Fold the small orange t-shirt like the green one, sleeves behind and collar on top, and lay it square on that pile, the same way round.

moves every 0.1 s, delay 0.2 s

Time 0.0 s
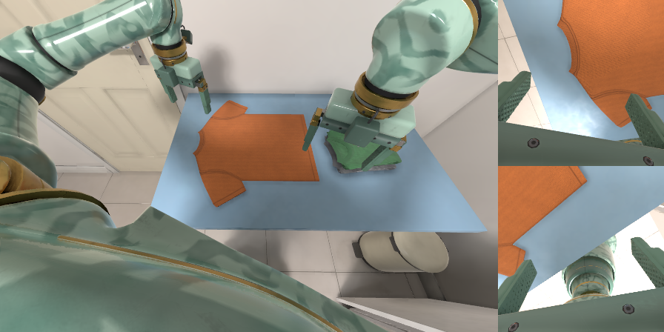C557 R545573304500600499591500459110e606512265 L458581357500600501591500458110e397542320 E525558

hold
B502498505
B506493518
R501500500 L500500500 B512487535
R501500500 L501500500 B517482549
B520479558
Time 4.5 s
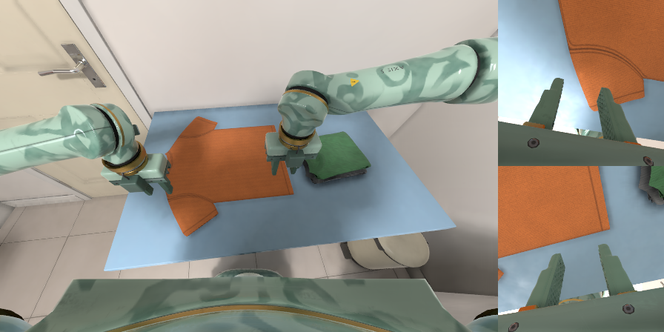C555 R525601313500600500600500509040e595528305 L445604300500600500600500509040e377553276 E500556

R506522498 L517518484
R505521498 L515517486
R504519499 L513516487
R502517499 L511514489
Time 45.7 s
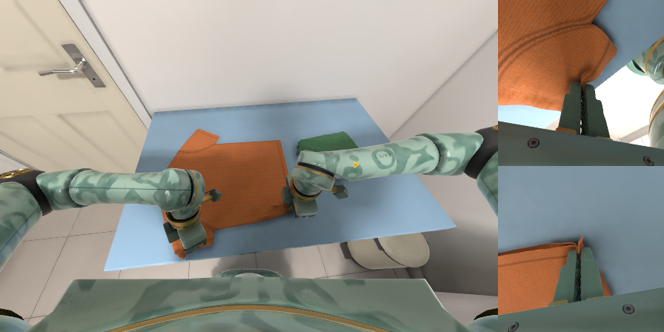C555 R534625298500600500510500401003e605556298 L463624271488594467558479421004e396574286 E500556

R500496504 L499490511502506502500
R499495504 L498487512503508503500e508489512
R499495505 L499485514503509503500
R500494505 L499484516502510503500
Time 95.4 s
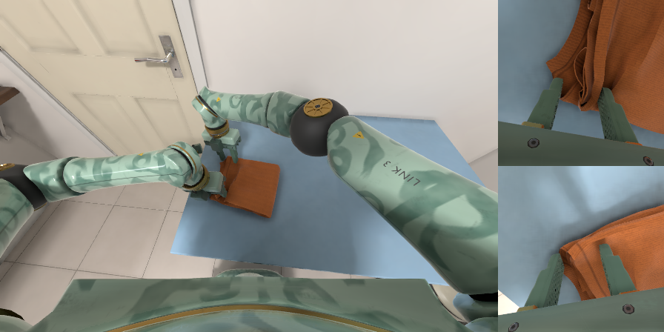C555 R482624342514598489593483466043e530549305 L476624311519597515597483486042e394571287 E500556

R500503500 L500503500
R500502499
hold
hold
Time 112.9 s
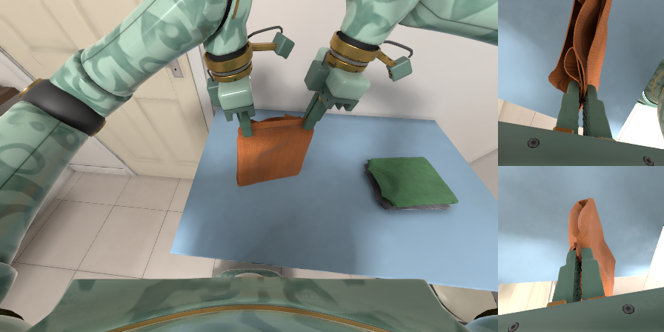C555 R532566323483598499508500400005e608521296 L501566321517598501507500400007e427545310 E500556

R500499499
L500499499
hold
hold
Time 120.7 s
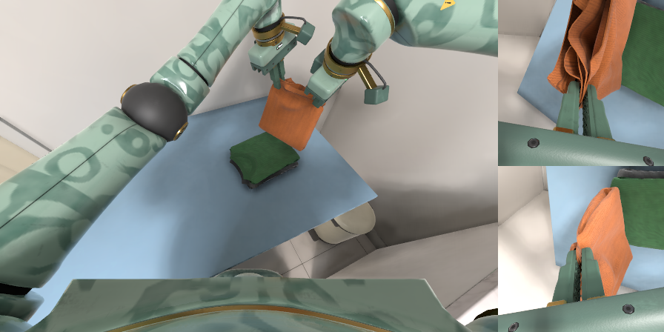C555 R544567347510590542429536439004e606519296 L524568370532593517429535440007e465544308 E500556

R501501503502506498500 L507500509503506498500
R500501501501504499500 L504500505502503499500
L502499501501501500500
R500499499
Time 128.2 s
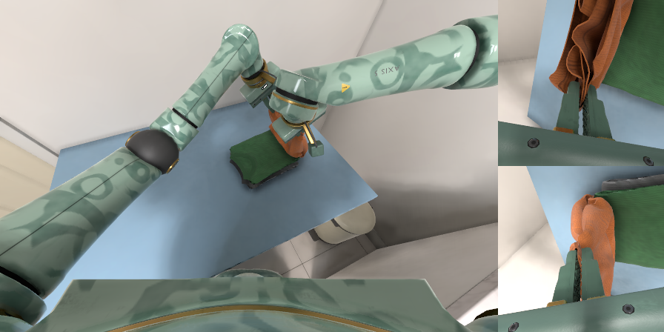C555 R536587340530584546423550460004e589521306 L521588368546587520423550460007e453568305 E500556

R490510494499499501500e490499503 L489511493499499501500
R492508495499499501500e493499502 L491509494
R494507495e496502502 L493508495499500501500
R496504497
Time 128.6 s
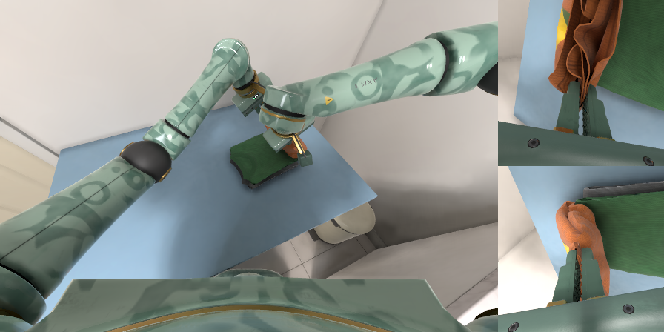C555 R531593337528585545423548457004e584523308 L515593365544588519423548457007e447573303 E500556

L499501499
hold
hold
hold
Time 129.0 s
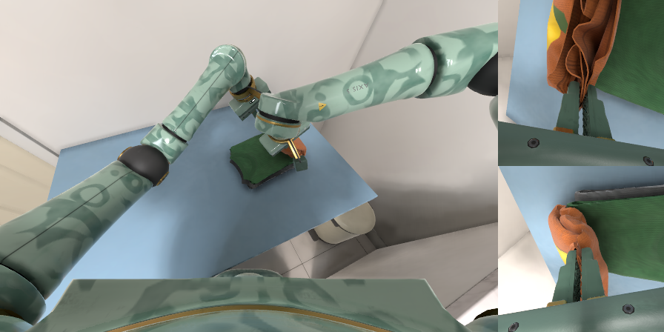C555 R529595336527585545423547457004e582523309 L514595364543588518423547457007e446575302 E500556

hold
R498500498 L497499498
R495500497 L494500496
R491500495 L491501495500499500500e494508496
R489501494500499500500 L489501494
R488502494 L487501493500499500500
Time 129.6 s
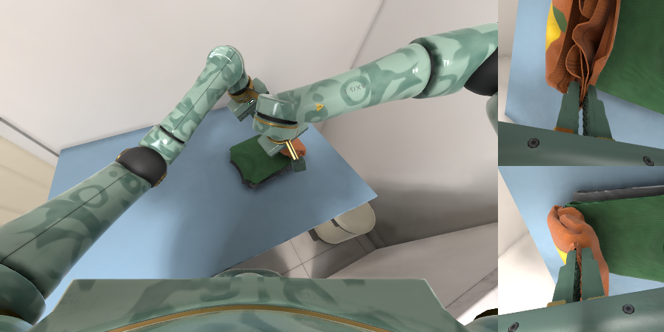C555 R527595335527585545423547457004e581524309 L512595363543588518423547457007e445576302 E500556

R488503493500499501500 L487503492
R488504493 L487504493500499500500
R488504493500499500500 L488505493
R490504494500499500500 L489505493500499500500
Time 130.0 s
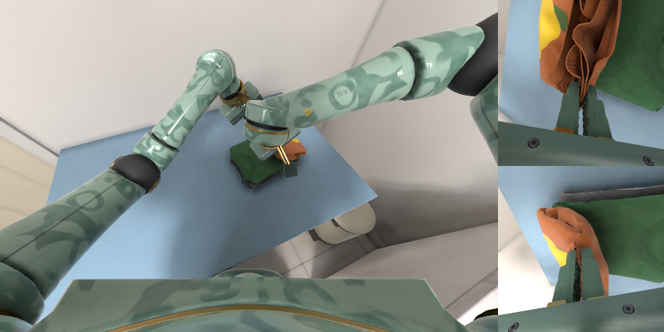C555 R522596332526585545424547455004e577524310 L506596360543588519424547456007e440579300 E500556

R491505495500499500500e489498501 L491505494
R494505496500499500500e491498501 L493504495
R495503497e493498501 L495503496
Re496498500 L497502498
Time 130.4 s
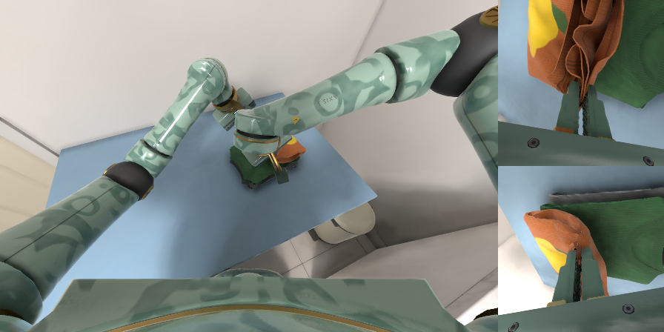C555 R518599330525585546424547454004e571525311 L502599357543588520424547455007e435583297 E500556

hold
R500500498
hold
hold
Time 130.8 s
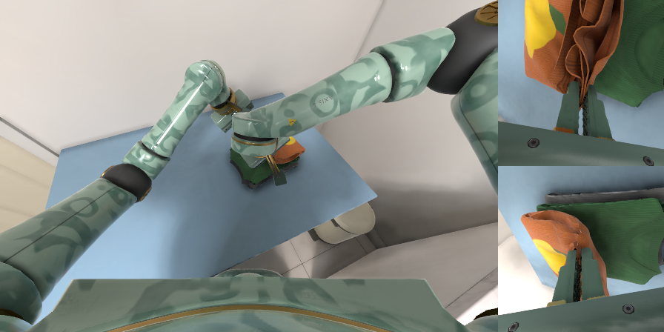C555 R517600330525585546424547454004e570524312 L501600357543588520424547455007e434584297 E500556

hold
hold
R499500499 L499501499
R497502498 L497502498500499500500
R495504497 L494504497
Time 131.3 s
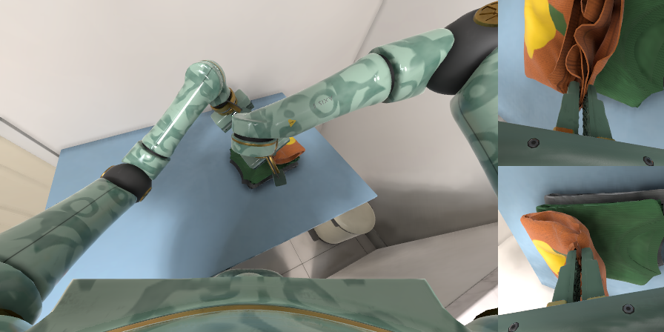C555 R517600330525585546424547454004e570525311 L501600357543588520424547455007e434584297 E500556

R494505496 L493505496
R493507496500499500500 L493507496
R492509496 L492509495
R492510495 L492510495
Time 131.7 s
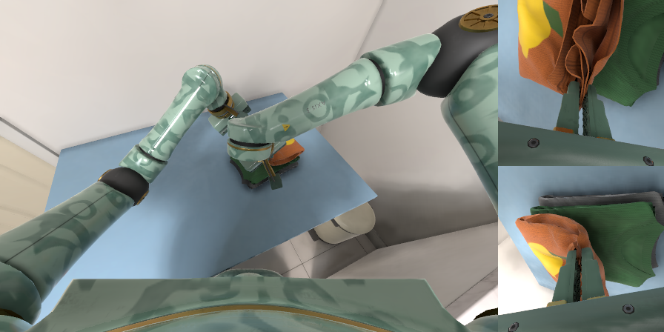C555 R515602328525585546425547454004e567526312 L498603356543588520425547454007e431586295 E500556

R492511495 L492511495500499500500
R493512496 L492511495
R494512496500499500500 L493511496
R494510496 L494510497
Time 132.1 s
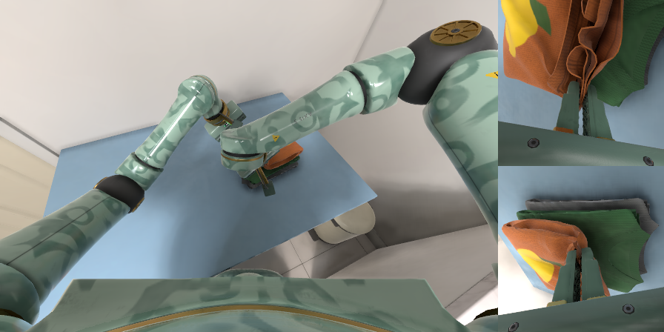C555 R511607327525585546425547453004e563529312 L495607354543588520425547453007e429588292 E500556

R495509497e491502500 L495509496
R497507498e493498500 L496507497
R498504498e495498500 L497505498
R499502499e497499500 L499503499
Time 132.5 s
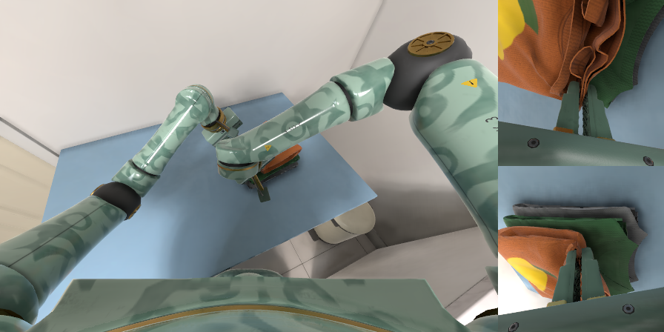C555 R509612325525585546425547453004e559531313 L492611352543588520425547453007e426591289 E500556

hold
hold
hold
R498502497500500501500 L498502497500500501500
R497504495499500502512 L496504495499500503509
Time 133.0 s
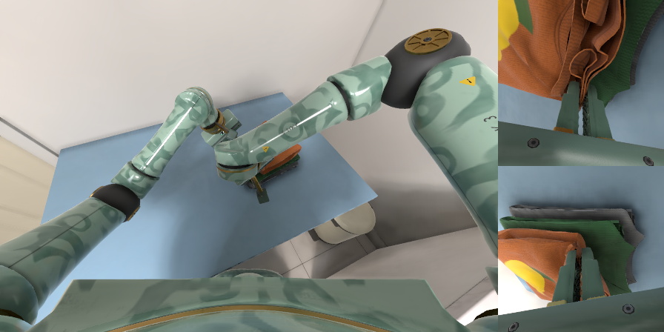C555 R509612325525585546425547453004e558531313 L492612352543588521425547453007e426592288 E500556

R495504495496500506500 L495504495496500506500
R495502496494500510511 L495502496493500510510e507490511
R495501497493500513500 L495501496492500512500
R494501496492500514506 L495500496492500513506
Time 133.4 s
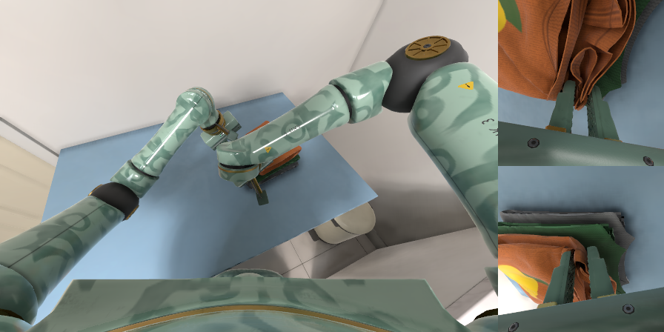C555 R507613324519589542423540451026e560533313 L490614350537591517423540451025e426591289 E500556

R493502495492500513500 L493501495491500514500
R492502495492500513500 L491502494491500514500
R491502494492500512500 L490502494493500512500
R490502493494499510500 L490501493494500510500
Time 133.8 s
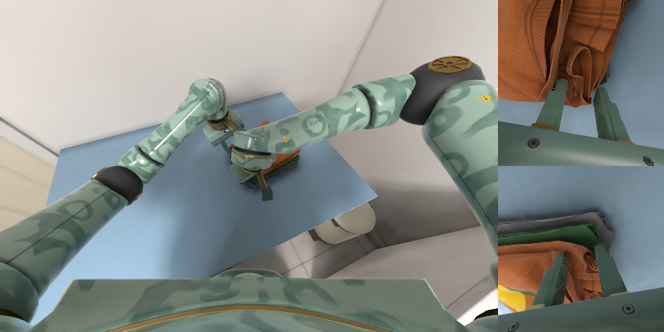C555 R504614322501595531417518448032e571539312 L487614349518598505417517448032e429584295 E500556

R489502492496499508500 L489502492495500507500
R489502493497500505503 L489502493497500505503
R490502493 L489502493
R490502494500500501500 L489503493499500501500
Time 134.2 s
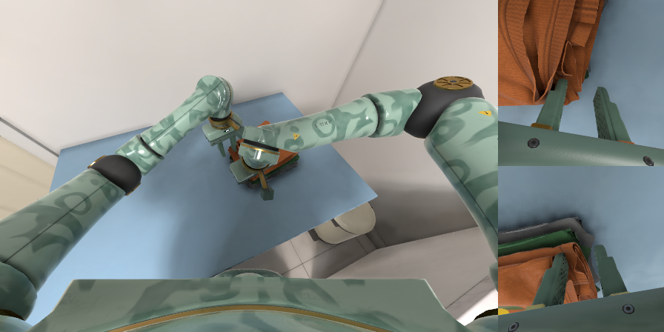C555 R499615319487597522415501447032e577546311 L482615345504600496415501447035e428579299 E500556

R490501494 L490503493
R492500495 L492503494
R495500497 L495503496
hold
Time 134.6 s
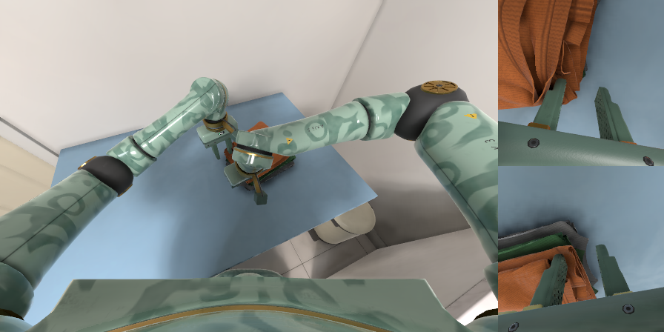C555 R496616316486596522415500447035e574547312 L479615343503600496416501447035e425579298 E500556

L499503499
hold
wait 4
R500496500 L499499499
R500491500 L499494499
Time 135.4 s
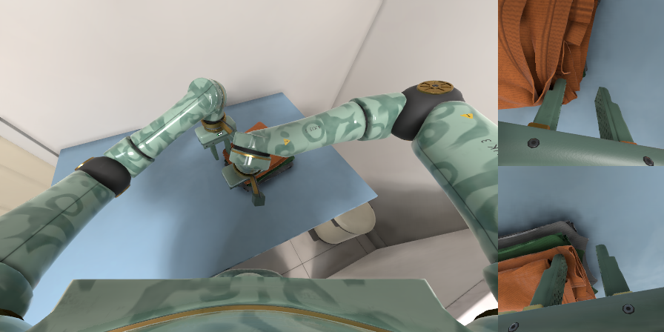C555 R495616316486596522415500447035e573547312 L478615343503600496416501447035e424579298 E500556

R500487500 L499489500
R500484500 L500485500
R501482499 L501482500
R501480500 L502480501
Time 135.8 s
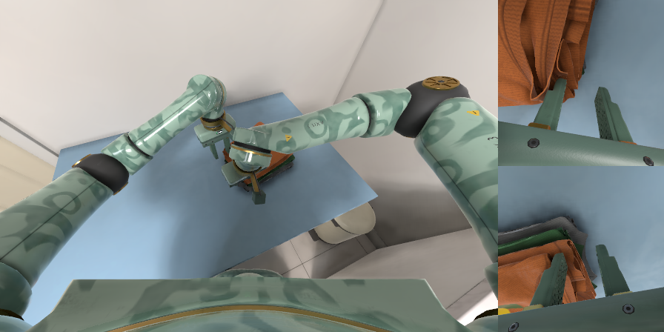C555 R495612316486596522415500447035e573545312 L478612343503600496415500447035e423577299 E500556

R503479502 L504478502e502486507
R506479504 L506478503
R508479505 L508479505
R509481506 L508482506
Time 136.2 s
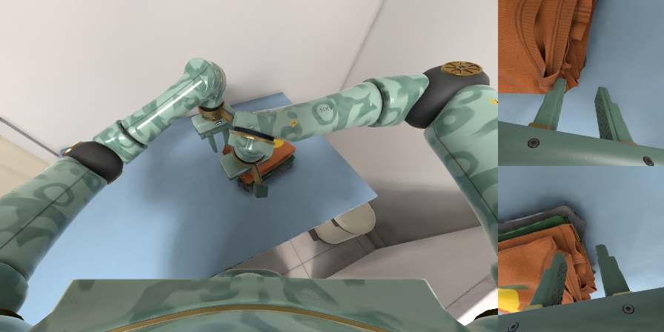C555 R496604316486596522416500447035e575539312 L479604343503600496415500447035e423571302 E500556

R508484505 L508484506e505482508
R506488504 L507487504e504483507
R503493502 L504493502e502491503
hold
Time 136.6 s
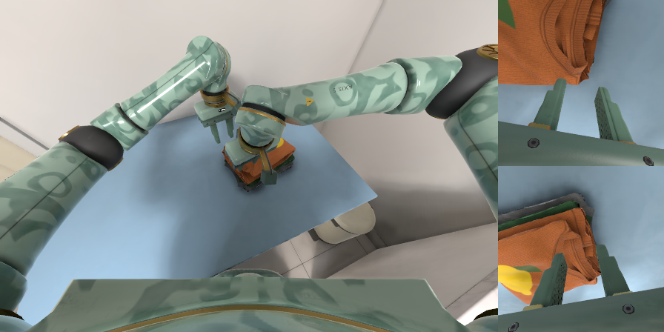C555 R500595319486596522416500447035e579533311 L482595346503600496415500447035e426561307 E500556

hold
hold
R507496504499500499500 L497496499
R514492508498500499500 L494494499501499500500
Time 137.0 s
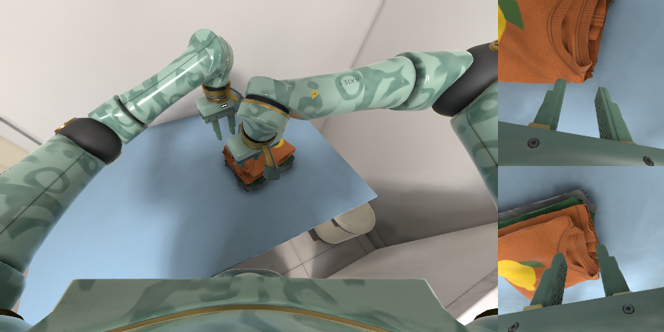C555 R500594320486597522416500446035e580533311 L483595347503600496415500447035e426561307 E500556

R518489512498500498500 L492492499501499501500
R521487515497500497500 L491491498501499501500
R525486519497500497500 L488489498501498501500
R528486523497501497500 L487489497501498501500
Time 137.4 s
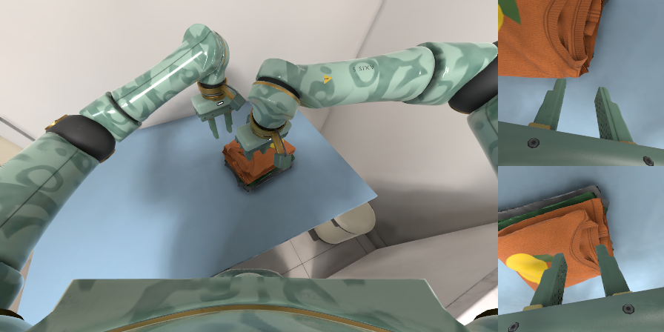C555 R506591324488597519416501446035e584531310 L480592346502600497416500446035e424559307 E500556

R530488527496501496500 L485489497502498501500
R530490530496500496500 L483488497502498501500
R530492533496501497500 L482488496501497501500
R530494536496503498500 L482489496500496501500
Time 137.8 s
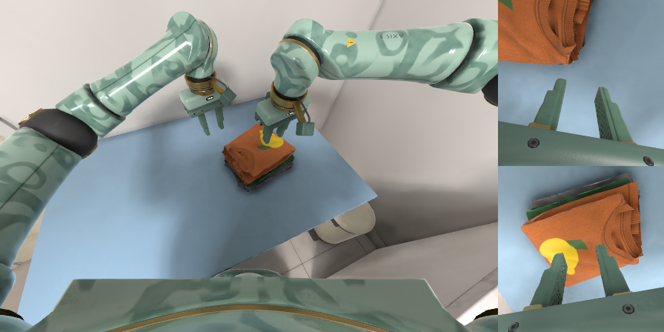C555 R518585335493599514415502447035e591527307 L474587345501600500418501443035e418556306 E500556

R529496539496503498500 L481490496500496500500
R527496540496503498500 L480490495500496500500
R525496540496503498500 L480491495500496500500
R523497538497502498500 L482492495499497500500
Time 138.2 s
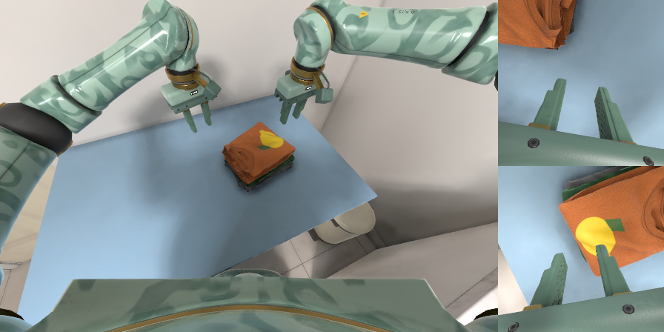C555 R531583352496600507414501450035e592525306 L466583344500600501421501439035e410551304 E500556

R520498536498502498500 L484493495499497500500
R517499533498502498500 L486494495500497500500
R513499528498502498500 L488495496500497500500
R510499523 L490496497
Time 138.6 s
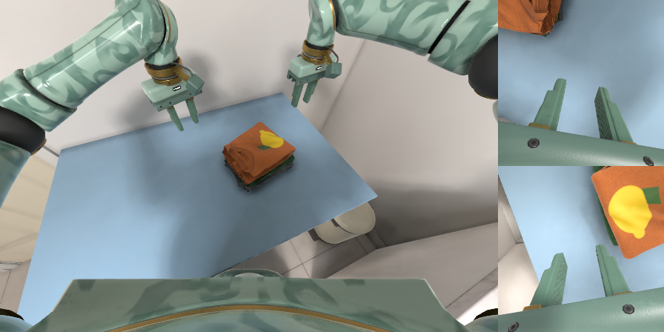C555 R540582369499600502412499453035e585524308 L458580342500600500424501434035e403548301 E500556

R506500513500501499500 L494498498e495493498
hold
hold
hold
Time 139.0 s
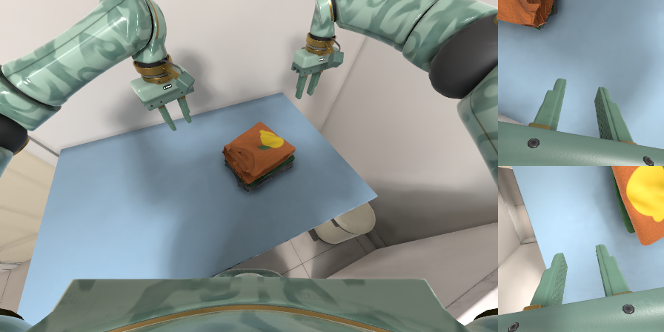C555 R544582377500600500411500454035e575526311 L455578341500600500426500433035e399546299 E500556

L506501505501500500487
L513503512501501499500
L519504517501501498500
L521505520502501497500
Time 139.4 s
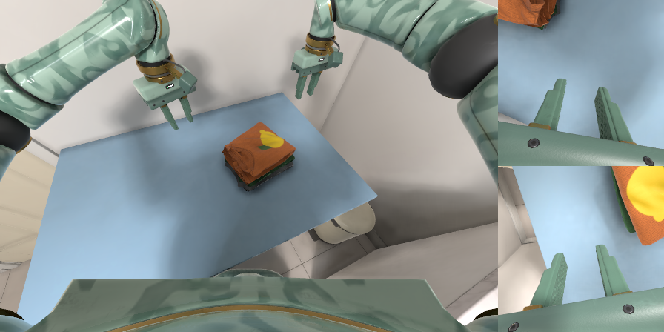C555 R544582377500600500411500454035e575526311 L457579342501600501426501433023e400545300 E500556

L523507522503501497500
L525509524504502496500
L528511526504502496500
L529513527504502496500e535518508
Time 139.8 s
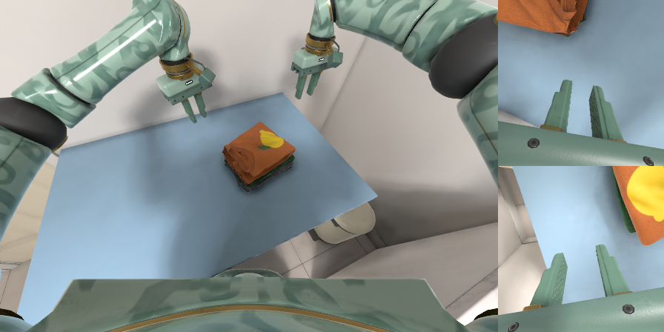C555 R544582377500600500411500454035e574526311 L466582352505600503424506435022e409549304 E500556

L530514527504502496500e536518506
L530516527504502496500e536515504
L530518527505502496500e536511502
L530520527505502496500
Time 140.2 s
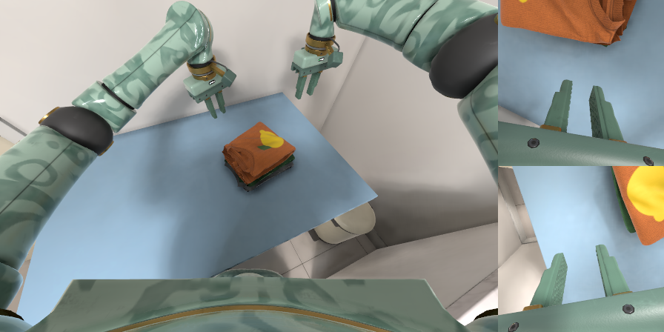C555 R544582377500600500411500454035e574526311 L479587363511599507423513438022e424556308 E500556

L530522525505502496500
L528524524505502496500
L523525520505502496500
L519524514505502497500
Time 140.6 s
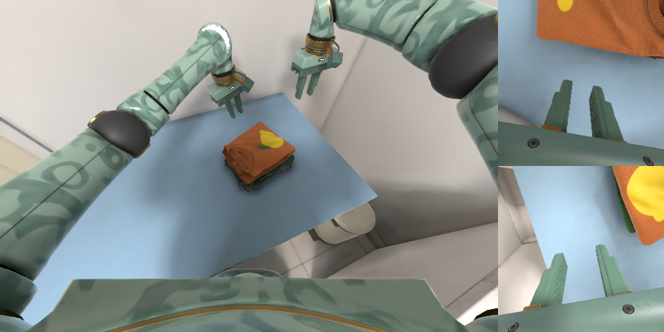C555 R544582377500600500411500454035e574526311 L492597375517598511422521441022e441559309 E500556

L514524509504502498500
L510523505503501498500
L507521502
L505519501
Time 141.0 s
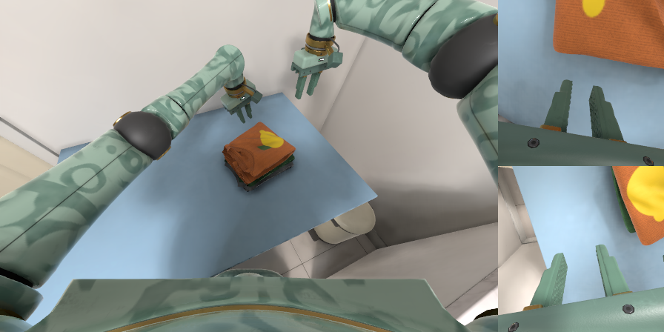C555 R544582377500600500411500454035e574526311 L499608380521596515421526445022e452559308 E500556

L503517500501500499500
L502514500
L500507500
hold
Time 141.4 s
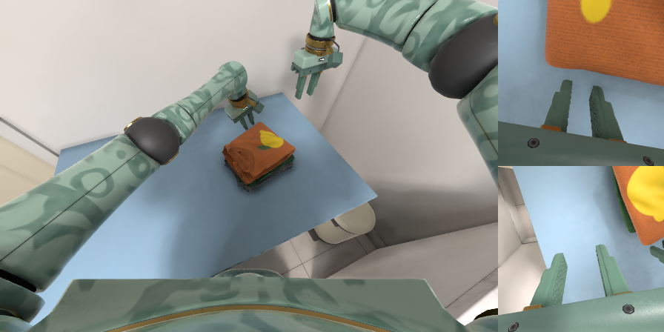C555 R544582377500600500411500454035e574526311 L501617381523596516422528445022e456561307 E500556

hold
L502499498
L503499497
L503499496499500500500
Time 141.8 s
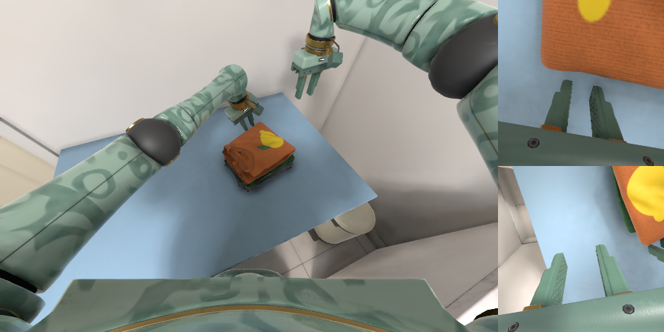C555 R544582377500600500411500454035e574526311 L501618381523596517422528445022e456561307 E500556

L504499495498501500500
L506499494
L506499494499500500500
L505499493498500501500
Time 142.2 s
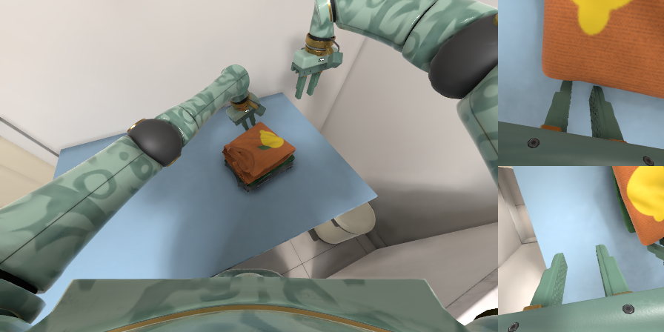C555 R544582377500600500411500454035e574526311 L504618379523596515421528445022e457562306 E500556

L506499493498501500500
L505499493498501500500
L505499493
L505499494498500500500
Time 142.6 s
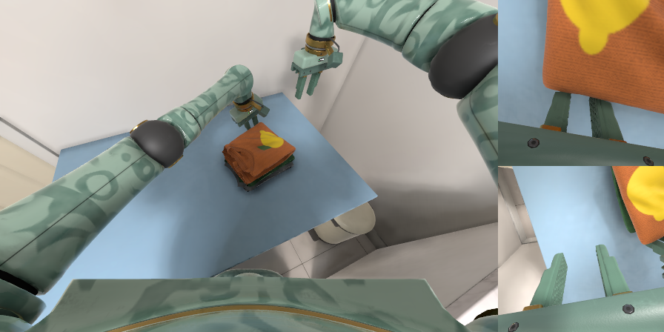C555 R544582377500600500411500454035e574526311 L506618377523597512421526445022e458562306 E500556

L504499495
L504498496499501500500
L503499496
L502499497
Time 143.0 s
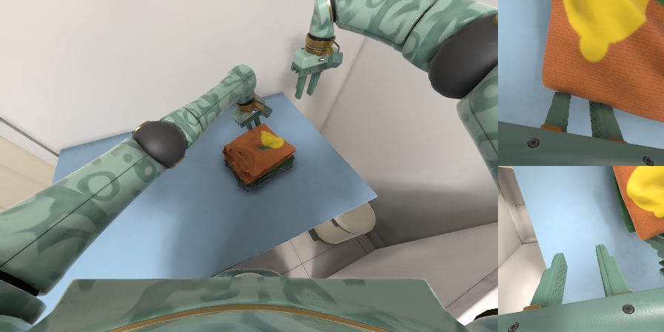C555 R544582377500600500411500454035e574526311 L508617374523597510420524445022e459562306 E500556

hold
hold
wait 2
L499499502
L497499505
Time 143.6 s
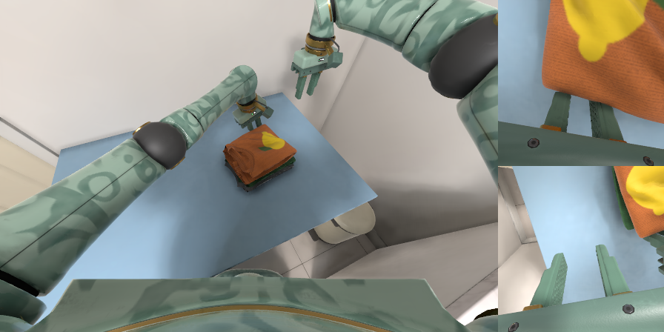C555 R544582377500600500411500454035e574526311 L508617374523597510420524445022e459562306 E500556

L496498506501500501500
L495497506
L495496507501500501500
L494496506502499501500
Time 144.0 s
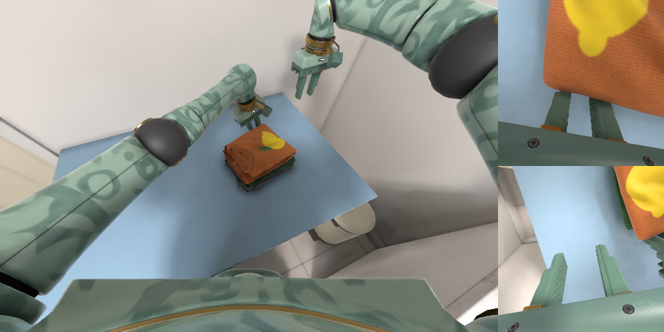C555 R544582377500600500411500454035e574526311 L507617376522597510420524445022e460560306 E500556

L493494504
L491492502
L491484501501500501500
L490478500501499501500
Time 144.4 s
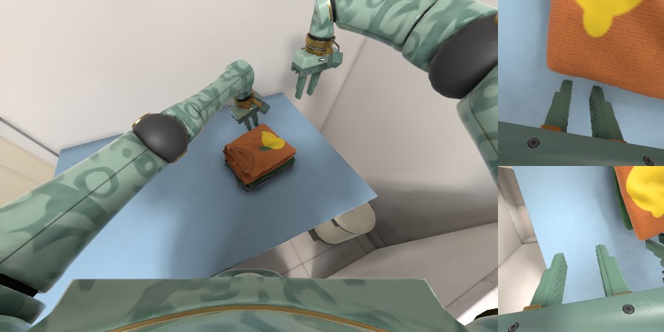C555 R544582377500600500411500454035e574526311 L504615378521597512420524445022e459558307 E500556

L488472498500499501500
R500499499500500500515 L486470497500499501518
L483469494499498502500
R500499499500500500515 L479471489497497503533e478494504
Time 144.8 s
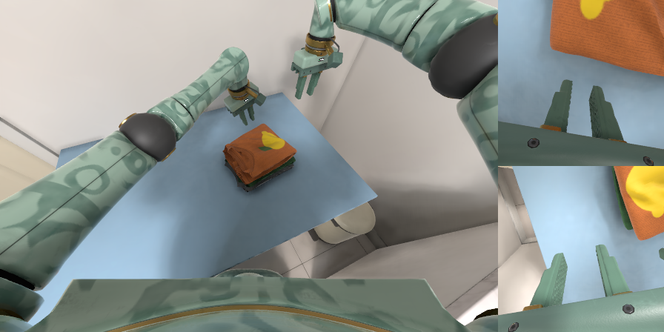C555 R544582377500600500411500454035e574526311 L500606378520597513420524445022e453559308 E500556

L474471482496497504500e471496503
R499499500500500500515 L470472475495497504520e466498501
L468475471495497504500
R500500499 L468479470495497504500
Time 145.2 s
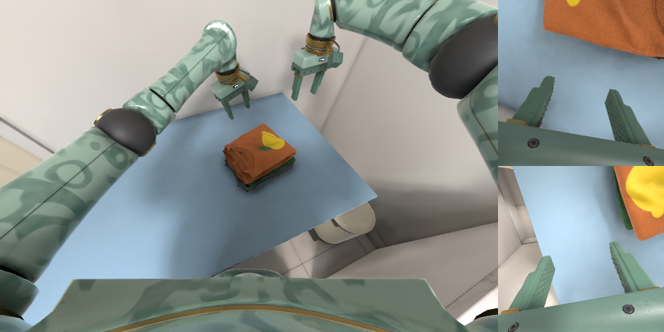C555 R544582377500600500411500454078e574526311 L489592372514598511422518440075e438558309 E500556

L469483471495498504500
L470486473496498504500
L472489474496498503500
L473491474496498503500
